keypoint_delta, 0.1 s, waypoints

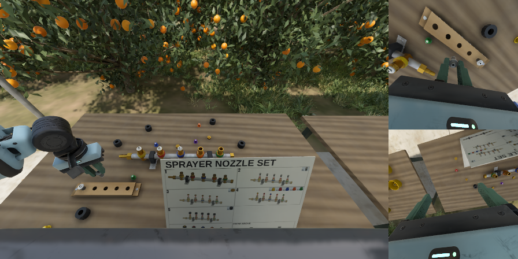R 414 101 196, 0 100 0, -100 0 0, 110. L -357 452 220, 0 100 0, -92 0 -40, 20. Base. Camera 569, 0 72 69, 100 0 0

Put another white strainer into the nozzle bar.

R501499499499500501499500500 L567476529517499509481499492 B500500500
